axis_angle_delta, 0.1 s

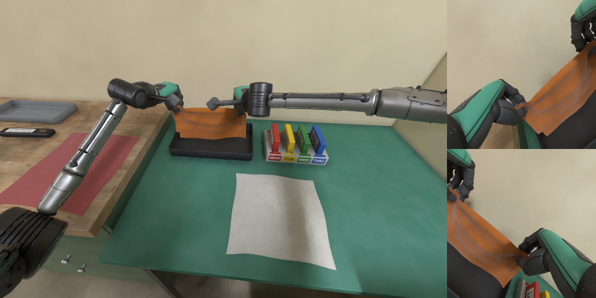R 662 13 1025, 41 6 -91, 89 18 41, 0, tips 16 43 122, 22 57 125, 4 57 125, -12 52 122, -28 54 110. L 663 223 1028, 40 -6 -91, -90 17 -41, 0, tips 16 -44 122, 21 -58 126, 4 -55 125, -12 -51 121, -27 -53 109. Base. Head 6 38. Camera 121 9 1351, 73 8 -67, 10 -100 -1

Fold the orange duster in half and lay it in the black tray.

right position: 4.6 -0.1 -0.1; rotation: 0.26 -0.97 0.01 1.9; thumb: 0.0 1.0 -0.4; index: -0.1 -1.0 -0.3; middle: 0.0 -0.3 -0.1; ring: 0.0 -0.1 0.0; little: 0.0 -0.1 0.0
left position: 4.5 -0.3 -0.3; rotation: -0.19 -0.98 -0.01 2.1; thumb: 0.1 -1.1 -0.4; index: 0.0 0.9 -0.4; middle: 0.0 0.3 -0.1; ring: 0.0 0.0 0.0; little: 0.0 0.0 0.0
base: 0.0 0.0 0.0
head: -0.1 -0.2
